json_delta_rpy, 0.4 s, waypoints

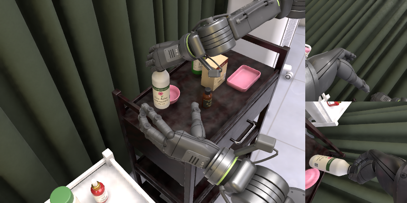R 635 59 954, 56 -43 -71, 61 79 0, 24, tips 13 22 104, 19 58 106, 3 58 106, -10 50 102, -23 53 92. L 473 268 1069, 75 -65 7, -61 -74 -29, 81, tips 13 10 103, 18 -89 104, 3 -90 105, -11 -90 102, -24 -88 86. Camera 296 541 1440, 42 -53 -73, -83 -55 -8

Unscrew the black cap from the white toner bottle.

{"right": {"position": {"x": -63.6, "y": -36.7, "z": 57.1}, "rotation": {"roll": -0.1, "pitch": -0.3, "yaw": -5.2}, "grip": 0.11, "thumb": {"thumb_x": 2.3, "thumb_y": 29.7, "thumb_z": -12.6}, "index": {"index_x": -1.4, "index_y": -19.6, "index_z": -6.8}, "middle": {"middle_x": 0.8, "middle_y": -12.3, "middle_z": -4.3}}, "left": {"position": {"x": 32.9, "y": -88.2, "z": -69.2}, "rotation": {"roll": -1.5, "pitch": 9.1, "yaw": 1.2}}}
